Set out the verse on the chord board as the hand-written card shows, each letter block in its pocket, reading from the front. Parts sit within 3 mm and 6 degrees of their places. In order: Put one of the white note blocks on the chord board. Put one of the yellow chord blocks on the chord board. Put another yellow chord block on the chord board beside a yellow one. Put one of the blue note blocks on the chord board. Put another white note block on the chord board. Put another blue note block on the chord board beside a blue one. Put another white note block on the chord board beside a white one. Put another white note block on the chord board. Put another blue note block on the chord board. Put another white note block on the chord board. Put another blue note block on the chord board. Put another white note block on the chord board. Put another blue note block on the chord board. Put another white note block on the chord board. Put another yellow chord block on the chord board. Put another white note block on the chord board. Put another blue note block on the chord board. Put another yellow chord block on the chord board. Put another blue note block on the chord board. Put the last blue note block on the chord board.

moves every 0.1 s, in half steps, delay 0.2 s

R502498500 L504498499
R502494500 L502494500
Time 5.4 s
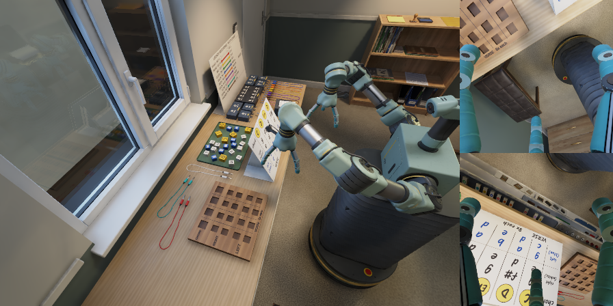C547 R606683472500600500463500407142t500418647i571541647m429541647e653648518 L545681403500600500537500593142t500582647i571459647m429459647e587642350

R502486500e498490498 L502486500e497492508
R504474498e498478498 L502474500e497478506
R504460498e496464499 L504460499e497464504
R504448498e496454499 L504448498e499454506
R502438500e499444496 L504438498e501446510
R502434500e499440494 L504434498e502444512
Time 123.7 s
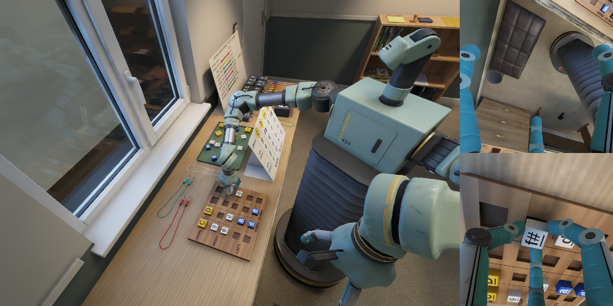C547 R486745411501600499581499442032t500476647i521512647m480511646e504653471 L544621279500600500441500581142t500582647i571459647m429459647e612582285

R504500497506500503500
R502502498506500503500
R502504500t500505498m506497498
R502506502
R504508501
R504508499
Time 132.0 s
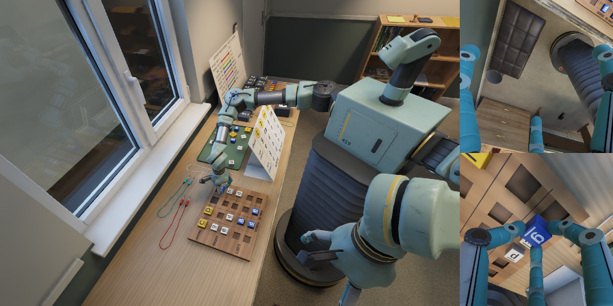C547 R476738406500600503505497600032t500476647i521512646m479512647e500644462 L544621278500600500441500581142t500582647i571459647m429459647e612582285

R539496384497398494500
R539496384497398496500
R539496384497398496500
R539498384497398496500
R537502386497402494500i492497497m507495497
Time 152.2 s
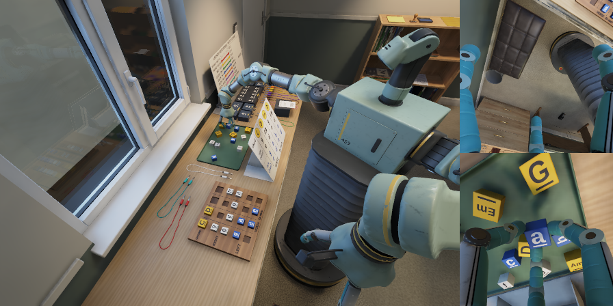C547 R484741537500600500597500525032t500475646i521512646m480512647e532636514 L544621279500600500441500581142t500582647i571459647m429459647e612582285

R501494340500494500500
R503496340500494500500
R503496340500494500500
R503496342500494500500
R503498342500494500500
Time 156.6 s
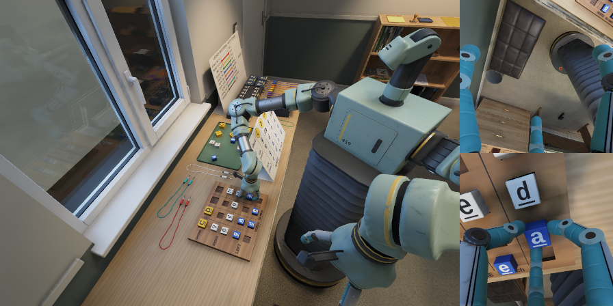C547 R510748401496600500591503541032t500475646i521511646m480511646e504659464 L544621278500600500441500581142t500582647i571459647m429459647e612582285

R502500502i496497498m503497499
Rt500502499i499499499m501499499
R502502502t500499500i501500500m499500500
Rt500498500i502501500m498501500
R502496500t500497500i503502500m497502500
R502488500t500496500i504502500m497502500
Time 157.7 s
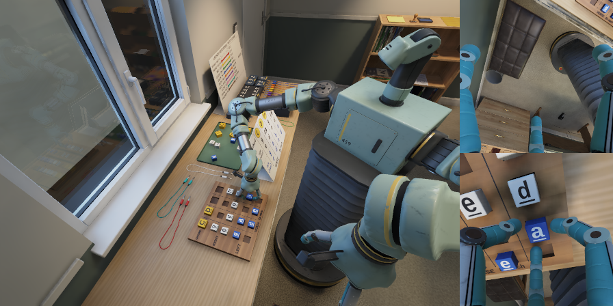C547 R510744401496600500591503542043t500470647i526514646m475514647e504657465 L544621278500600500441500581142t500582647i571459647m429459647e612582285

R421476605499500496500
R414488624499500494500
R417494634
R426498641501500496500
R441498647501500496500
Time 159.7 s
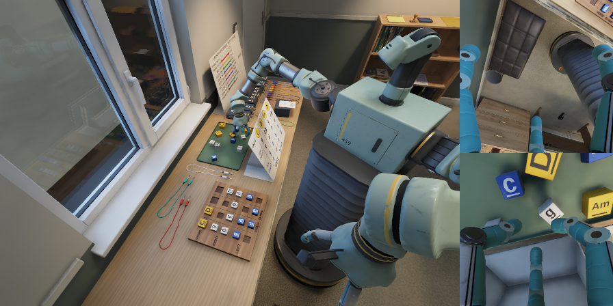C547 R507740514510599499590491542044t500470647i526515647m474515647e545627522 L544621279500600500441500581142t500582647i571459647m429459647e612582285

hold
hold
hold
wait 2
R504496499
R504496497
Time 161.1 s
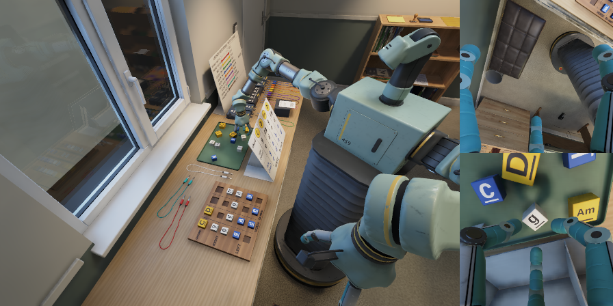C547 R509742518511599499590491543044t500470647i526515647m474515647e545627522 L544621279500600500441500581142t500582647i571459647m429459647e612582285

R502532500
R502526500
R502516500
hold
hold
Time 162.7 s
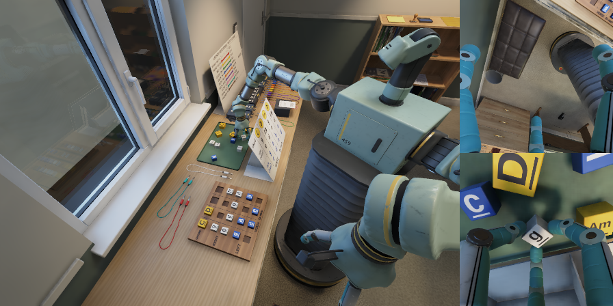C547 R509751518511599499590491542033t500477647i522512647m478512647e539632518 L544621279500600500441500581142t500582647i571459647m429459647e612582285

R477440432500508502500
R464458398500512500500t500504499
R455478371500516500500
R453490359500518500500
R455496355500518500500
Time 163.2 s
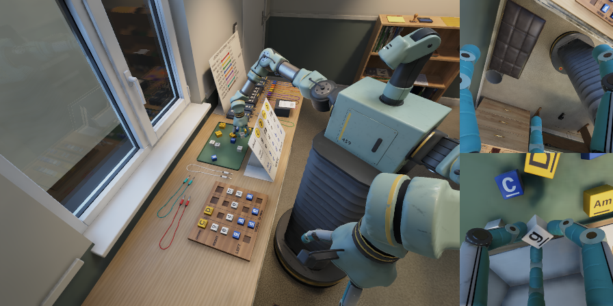C547 R505739509510600499592491539031t500478646i522512646m479512646e543626521 L545621279500600500441500581142t500582647i571459647m429459647e612582285

R458496352500518500500
R461496354498520500500
R464496353498520500500
R466496353498520500500
R468496351500518502500e427538423
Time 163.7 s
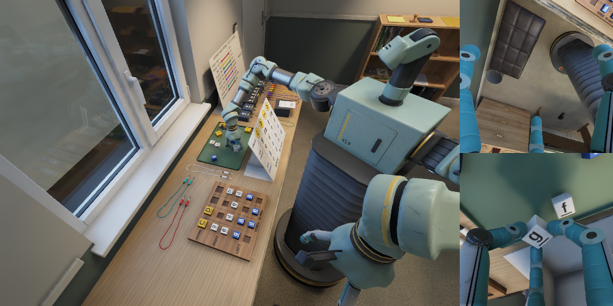C547 R495738478510599497596491526031t500478646i522512646m479512646e531634513 L544621279500600500441500581142t500582647i571459647m429459647e612582285

R470496351500518502500
R474496350500518502500
R480496349500518500500
R482496349500518500500
R486496349500518500500
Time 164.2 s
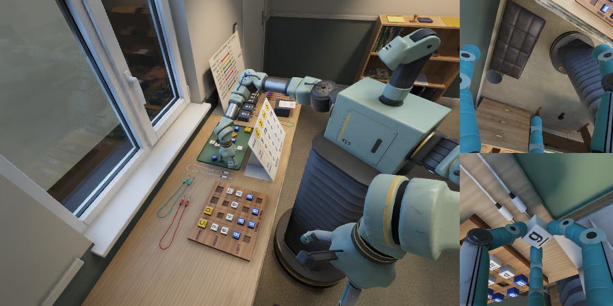C547 R487738446509599496599492512031t500478646i522512646m479512646e516642497 L544621278500600500441500581142t500582647i571459647m429459647e612582285

R484498351500520500500
R487500354498518500500
R486502363498516500500
R490508382498514500500
R491516404500510502500
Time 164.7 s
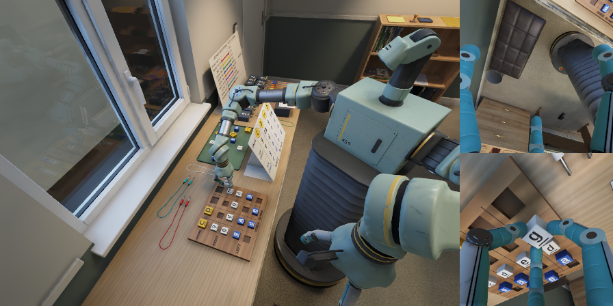C547 R482739413509599495600491498031t500478646i522512646m479512646e504649474 L544621278500600500441500581142t500582647i571459647m429459647e612582285

R496524438500506502500
R500530468i492498498m507498498
R503522490
hold
R502500500
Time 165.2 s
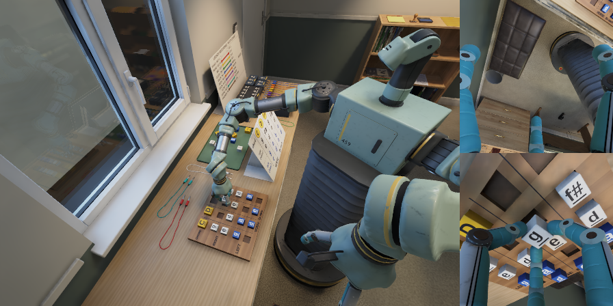C547 R480743394508599494599491491031t500478646i522512646m479512646e501655457 L544621278500600500441500581142t500582647i571459647m429459647e613582285

hold
Ri492496497
R502498500500502500500
R500500500504510499500
R498502500506516499500
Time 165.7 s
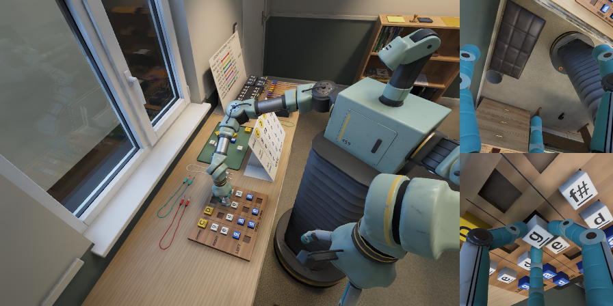C547 R480745393508599494599492491031t500478646i522512647m479512646e501656456 L544621278500600500441500581142t500582647i571459647m429459647e613582285

R498504500506514499500
R500504502502508500500
R502506502
R504506501
R502508500
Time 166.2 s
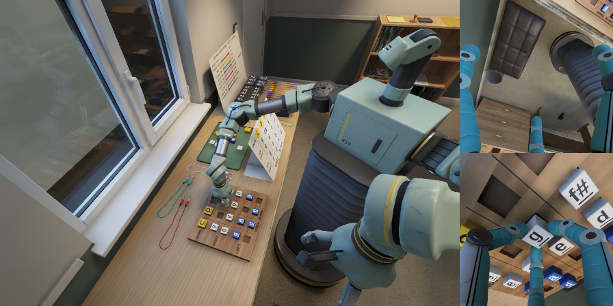C547 R479746393508600496598491483031t500478646i522512647m479512646e501656454 L544621278500600500441500581142t500582647i571459647m429459647e613582285

R504508499
hold
Rt500502499i491497496m508498497
R502498500
hold
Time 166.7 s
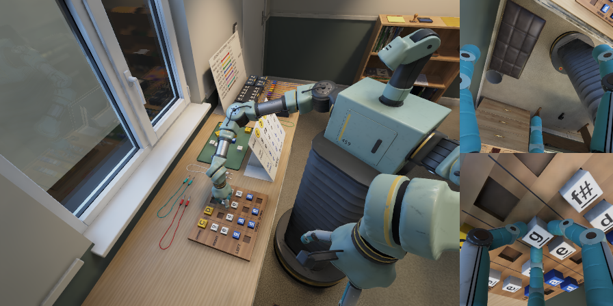C547 R479748394508600496598491483031t500478646i522512647m479512646e501658454 L544621278500600500441500581142t500582647i571459647m429459647e613582285

Ri492498497
Ri494498498m506499498
Rt500501500i498499500m502500500
R504498501t500499500i501500500m499500500
R504500501t500497500i502501500m498501500
Rt500496500i502502500m497502500
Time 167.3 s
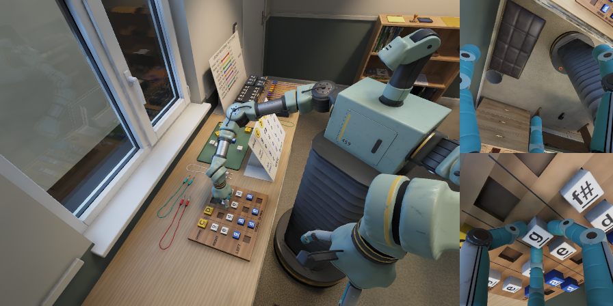C547 R479748393508600496598491483032t500478646i522512647m479513647e501658454 L544621278500600500441500581142t500582647i571459647m429459647e613582285

R502496500t500496500i503502500m497502500
R502490500t500497500
R502476500t500497500i501500500
R503462506t500498500i500501500
R499450526500496500500t500498500
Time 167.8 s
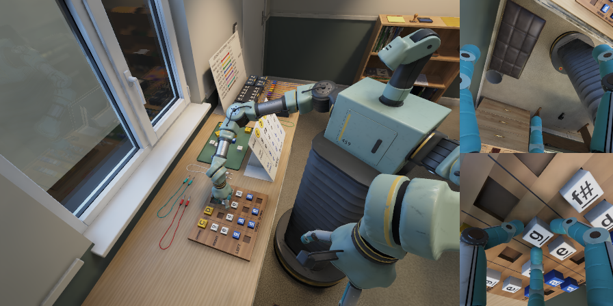C547 R479748393508600496598491483041t500473646i525514647m475515647e501658454 L544621278500600500441500581142t500582647i571459647m429459647e613582285

R497448555500492502500i500501500
R492460594501484504500i501500500
R490474624501478506500
R489488645503474506500
R488494653503472506500
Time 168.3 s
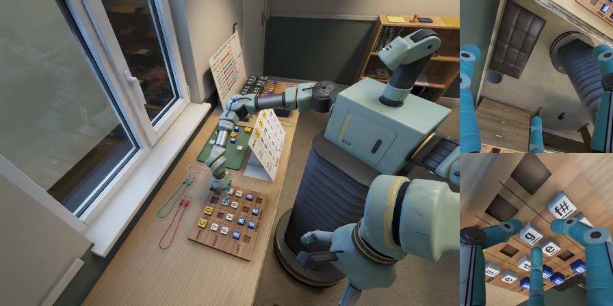C547 R478739404507600496599493489043t500471646i525515647m475515647e501652463 L544621278500600500441500581142t500582647i571459647m429459647e613582285

R488498655503470506500
R488496655503470506500
R490496653503470506500
R490496653503470506500
R488498653505470505500
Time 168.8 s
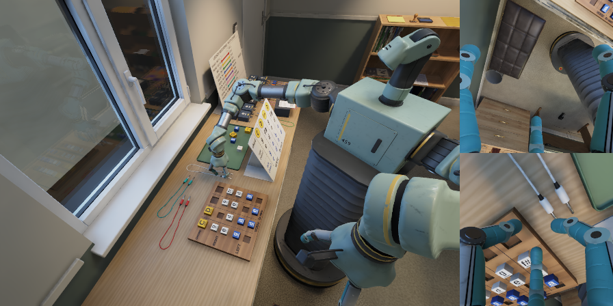C547 R475739437503600499599497511043t500471646i526515647m475515647e509646486 L544621279500600500441500581142t500582647i571459647m429459647e612582285

R488496653505470505500
R488496655505470505500
R488496655505470505500
R488496655505470505500
R488496653505470505500
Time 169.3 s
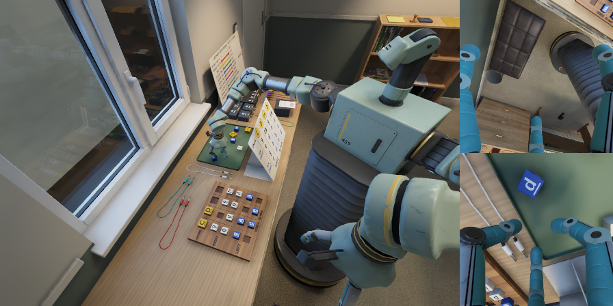C547 R472739471499600502595500532043t500471646i526515647m475515647e520640502 L544621279500600500441500581142t500582647i571459647m429459647e612582285

R488496653505470505500
R488496653505470505500
R487498647505470505500
R488498639507472505500
R490502620505476505500
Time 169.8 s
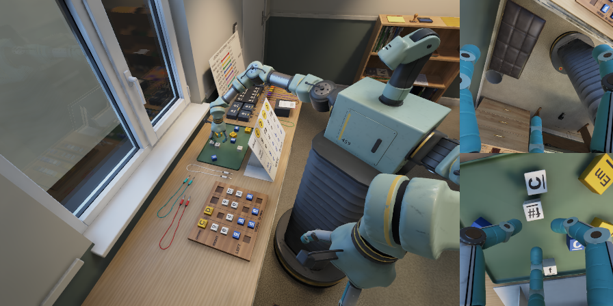C547 R469739504495600504585502552043t500471646i526515647m475515647e528636510 L544621279500600500441500581142t500582647i571459647m429459647e612582285

R493506602504482503500
R496512573502488502500
R499514551
R499510526502496502500
hold
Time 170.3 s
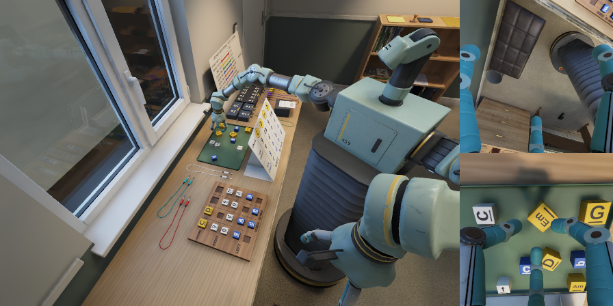C547 R467740528492600506577502564043t500471646i526515647m475515647e527639509 L544621279500600500441500581142t500582647i571459647m429459647e612582285

hold
R504498499
hold
hold
R504508499t500495501i504502500m496502500
R506522497
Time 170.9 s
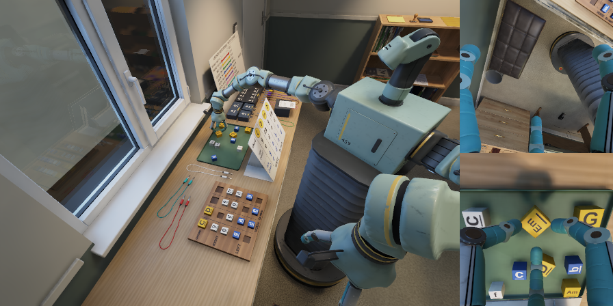C547 R467742530492599507576502565043t500471646i526515647m475515647e526641508 L544621279500600500441500581142t500582647i571459647m429459647e612582285

R506534497498502500500t500496500i503502500m496502500
R504538497
R504532499
R504526499500500500500
R504514499
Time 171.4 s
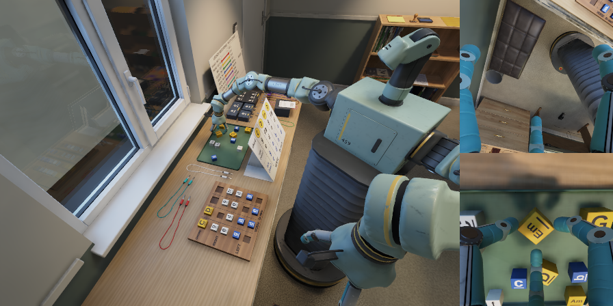C547 R467748530492599506576503565052t500466646i529517647m470517647e525646505 L544621279500600500441500581142t500582647i571459647m429459647e612582285

hold
hold
hold
Rt500504500i496498500m504498500
R502498500m505497500
Rt500504500i496498500
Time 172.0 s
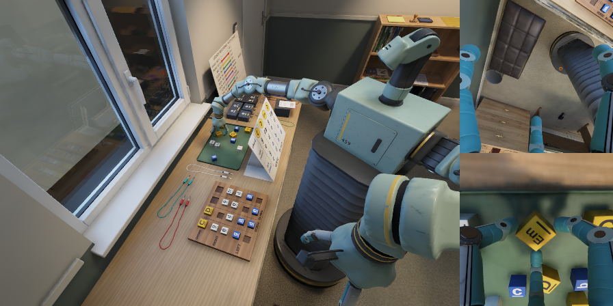C547 R467751530492599506576502565052t500466646i529517647m470517647e524650503 L544621279500600500441500581142t500582647i571459647m429459647e612582285

R502500498t500504500i496498500m505497500
Rt500504500i496497500m501499500
R504496497t500501500i499499500m502499499
R504478499t500503499i494497498m507496497
R506458497t500505498i492496497m509494497
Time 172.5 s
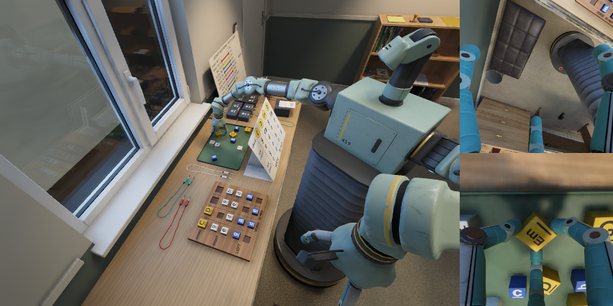C547 R467752530492599506576502565043t500471647i525514647m474515647e523650503 L544621279500600500441500581142t500582647i571459647m429459647e612582285

R504436485500504500500m508495497
R505428463500514500500
R502438425498534498500
R502458393496554499500
R500478363494570499500
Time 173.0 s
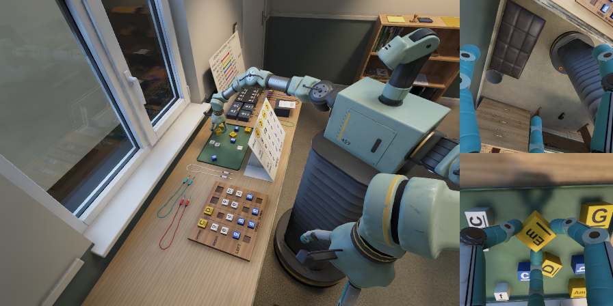C547 R467742526492600506579502561041t500471646i525514647m475514647e526642507 L544621279500600500441500581142t500582647i571459647m429459647e612582285

R499488353494580499500
R498494347494584497500
R500496345494584497500
R502498344496584497500
R502496344497584496500
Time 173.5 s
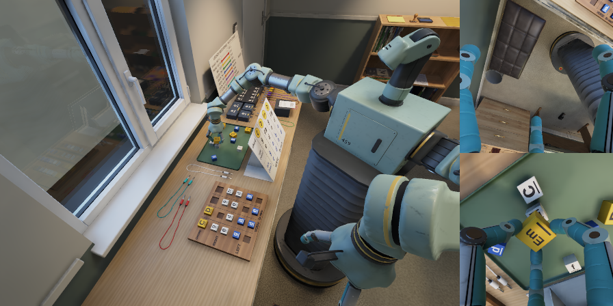C547 R466738497497600505599503512041t500471646i525514647m475514647e526638508 L544621278500600500441500581142t500582647i571459647m429459647e612582285

R500496347497584496500
R500496345497584496500e446524426
R500496347499584496500
R500496345501586496500
R500496347501584496500
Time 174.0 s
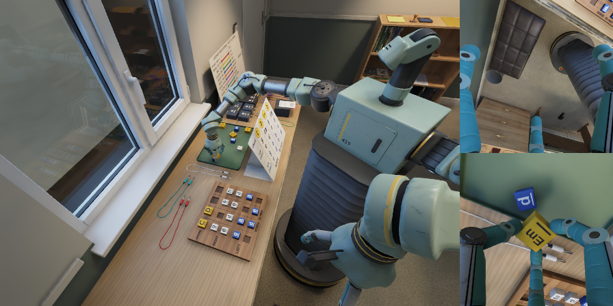C547 R465739463502600503588500452041t500471646i525514647m475514647e517643497 L544621279500600500441500581142t500582647i571459647m429459647e612582285

R502496344502584498500
R502496346504584497500
R502496346503584496500
R500498351503582496500
R501500359503576496500
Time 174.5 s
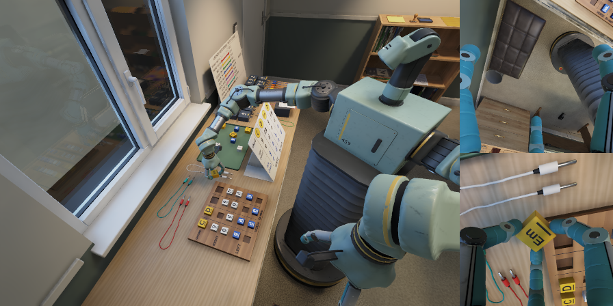C547 R465738430507600502543499410041t500471646i525514647m475514647e506649478 L544621279500600500441500581142t500582647i571459647m429459647e612582285

R502508377504564497500
R501514399504548497500i493498497
R503524433502530500500
R503528461
R504524485
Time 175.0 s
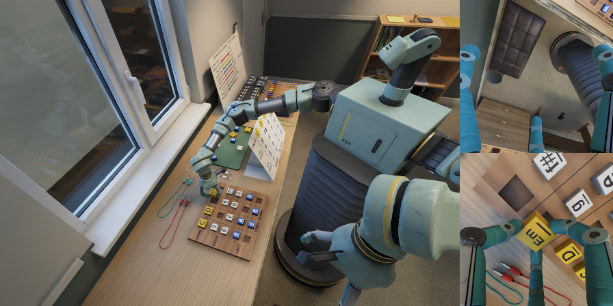C547 R464741402511599501495502400041t500471646i524514646m475514647e501655454 L544621278500600500441500581142t500582647i571459647m429459647e613582285

hold
R502502502500500500500
R502496502
hold
R504496499
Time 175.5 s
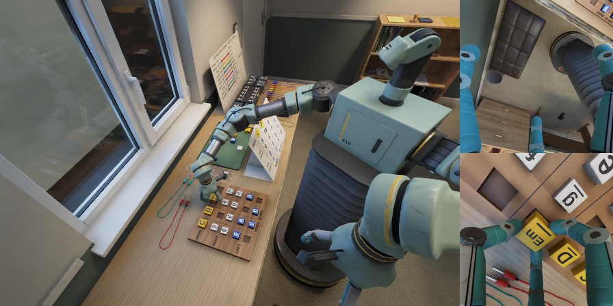C547 R464745399510599501491502400041t500471646i524514646m475514647e501659448 L544621279500600500441500581142t500582647i571459647m429459647e613582285

R504500499503500504500
R506502499505498507500
R506504499
R504504499
R502506500
R502506500
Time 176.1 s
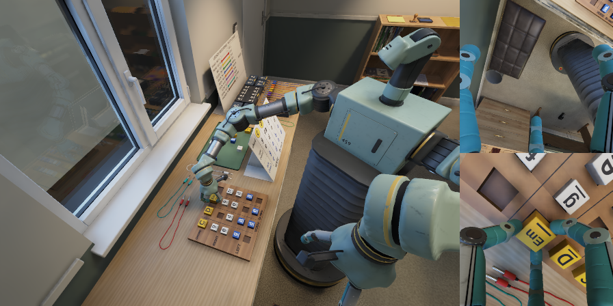C547 R464745399508600503492504400041t500471646i524514646m475514647e501659448 L544621278500600500441500581142t500582647i571459647m429459647e613582285

R502506500
R502504502
R504502501
hold
Ri494497499
